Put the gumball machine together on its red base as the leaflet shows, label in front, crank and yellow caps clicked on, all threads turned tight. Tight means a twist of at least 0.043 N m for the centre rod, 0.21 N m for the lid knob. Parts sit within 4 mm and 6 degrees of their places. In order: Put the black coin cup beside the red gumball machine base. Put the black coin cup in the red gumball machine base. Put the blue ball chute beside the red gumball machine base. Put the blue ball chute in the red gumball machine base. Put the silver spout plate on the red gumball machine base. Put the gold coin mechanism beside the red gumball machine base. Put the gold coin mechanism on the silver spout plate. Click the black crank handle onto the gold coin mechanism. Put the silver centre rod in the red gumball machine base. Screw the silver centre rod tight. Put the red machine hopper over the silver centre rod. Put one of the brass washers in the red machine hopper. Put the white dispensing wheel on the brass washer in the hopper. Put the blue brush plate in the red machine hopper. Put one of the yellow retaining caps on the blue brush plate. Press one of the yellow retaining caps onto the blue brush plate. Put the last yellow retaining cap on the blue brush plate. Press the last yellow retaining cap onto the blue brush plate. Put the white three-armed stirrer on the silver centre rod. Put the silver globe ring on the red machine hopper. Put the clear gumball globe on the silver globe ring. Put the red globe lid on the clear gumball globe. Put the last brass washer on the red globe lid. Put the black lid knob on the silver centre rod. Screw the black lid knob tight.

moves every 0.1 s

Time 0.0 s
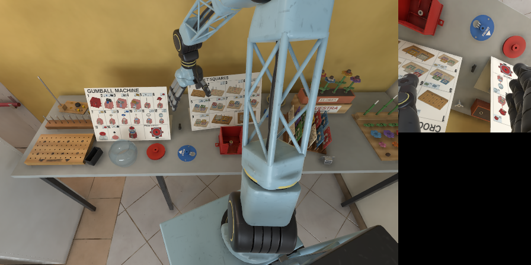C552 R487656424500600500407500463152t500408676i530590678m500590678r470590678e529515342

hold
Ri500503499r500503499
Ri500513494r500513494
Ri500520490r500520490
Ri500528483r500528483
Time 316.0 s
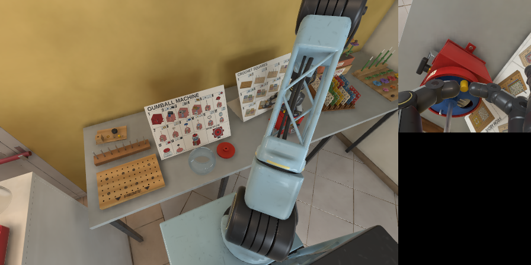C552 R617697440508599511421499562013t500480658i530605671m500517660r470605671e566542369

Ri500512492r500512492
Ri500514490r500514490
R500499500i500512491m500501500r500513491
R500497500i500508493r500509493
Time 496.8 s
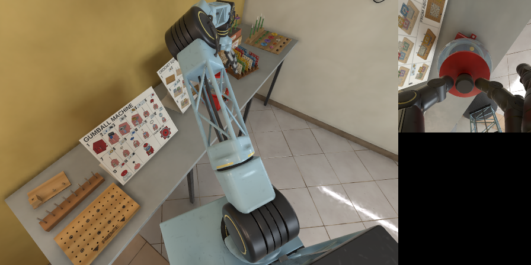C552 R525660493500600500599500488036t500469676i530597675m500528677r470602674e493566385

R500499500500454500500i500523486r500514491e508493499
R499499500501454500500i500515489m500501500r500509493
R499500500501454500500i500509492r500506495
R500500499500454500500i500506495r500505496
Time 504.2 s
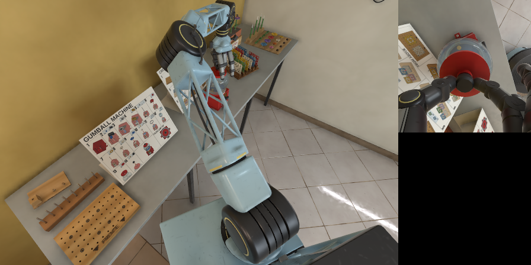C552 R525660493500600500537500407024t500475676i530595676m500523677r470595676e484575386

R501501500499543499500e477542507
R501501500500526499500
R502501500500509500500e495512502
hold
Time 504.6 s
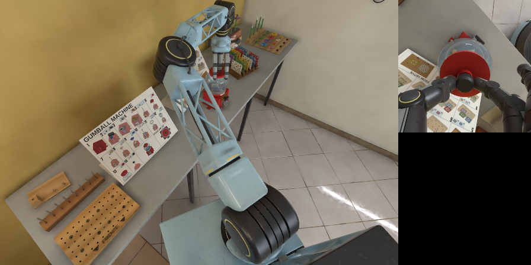C552 R524660493500600500505500400024t500475676i530595676m500523677r470595676e477586388

hold
R500500500500500500500
hold
hold
hold
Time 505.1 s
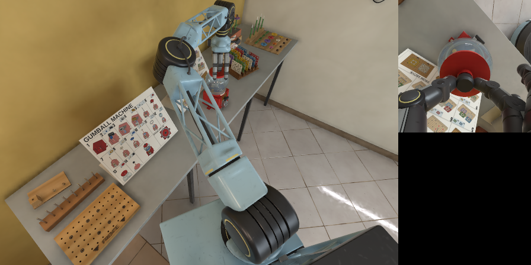C552 R524660493500600500505500400024t500476676i530595676m500523677r470595676e477587388

R501501500500490500500t500507498i500499501m500490497
R502501500500479500500t500503499i500499500m500496499
R502501500500467500500t500499500i500500499m500501500e512477497
R501501500500460500500i500501500e518468496
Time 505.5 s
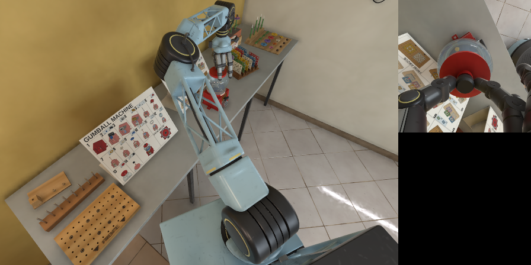C552 R525660493500600500538500408027t500475676i530594675m500525678r470595676e479583387

R501499499500456500500t500499500i500501500
R499500499501455500500t500499500m500501500
R498500499500455500500t500498500m500503500e506490498
R500499499500455500500t500496500m500504500
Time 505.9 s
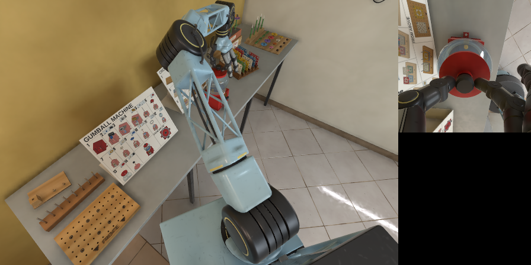C552 R525660493500600500586500449032t500472676i530596676m500527678r470595676e484575386

R501500500500455500500
R500500500500455501500i500510495m500501500r500510495e508491499
R499499500500455501500i500517491r500517491
R500499500500455500500i500517490m500501500r500517490
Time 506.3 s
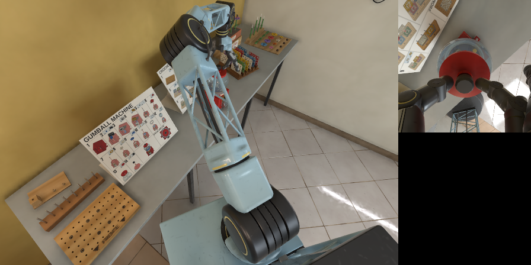C552 R525660493500600500599500512037t500469676i530607670m500529678r470607670e488571386

R500499500501456500500i500516489r500516489e507491498
R500499500501456500500i500513490r500514489
R499500499500455500500i500510492
R500500500500455500500i500506495r500507495
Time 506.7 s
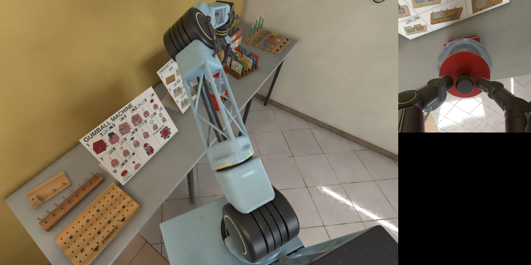C552 R525660493500600500572500569038t500469676i530622659m500530678r470622659e491567385

R501499500500454500500e510491499
R500500499500454500500
R499500500500454500500
R500499500500454501500e512492499
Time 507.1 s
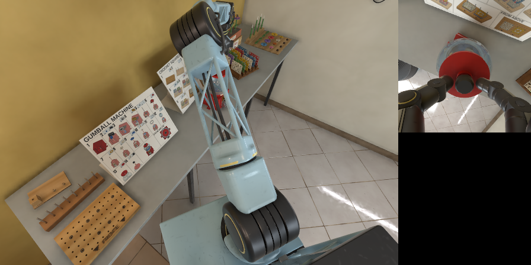C552 R525660493500600500514500599038t500469676i530624657m500530678r470625657e496563384

R500499500500454501500
R500500500500454500500
R500500500500453500500
R501499500500453500500e511493499
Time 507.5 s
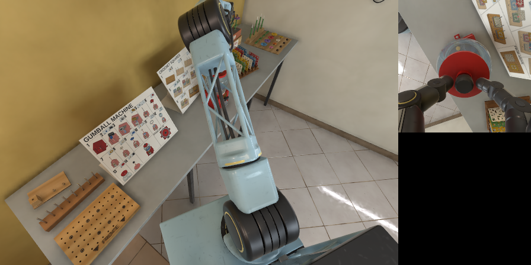C552 R525660493500600500449500586038t500469676i530624657m500530678r470624657e501560384

R501500500500454500500
R499500500500454500500
R500500500500454501500
R500499500501454501500e513494499
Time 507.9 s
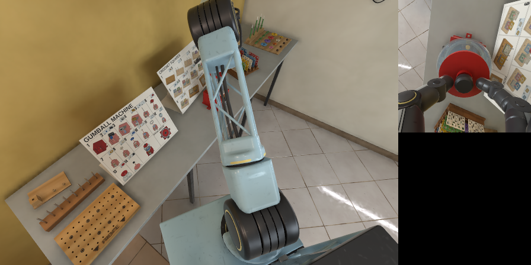C552 R525660493500600500407500536038t500469676i530624657m500530678r470624657e507557384

R500499499501454500500
R499499499500453500500
R500499500500453500500
R501500501500454500500
